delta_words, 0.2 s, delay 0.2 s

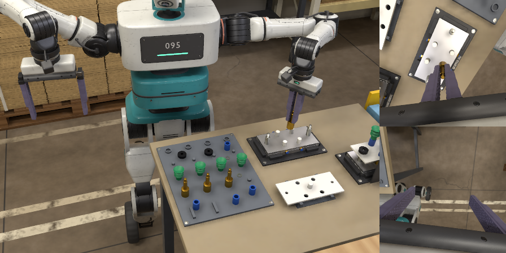R -353 736 950, 0 100 0, -99 0 -17, 128. L 351 889 1126, -1 100 -1, -79 0 62, 11. Base. Camera 991, 1 64 77, 100 -1 0

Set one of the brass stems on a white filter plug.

R right 0 tipaway 0 L right 12 down 10 away 15 tipaway 1 close 10 B500500500
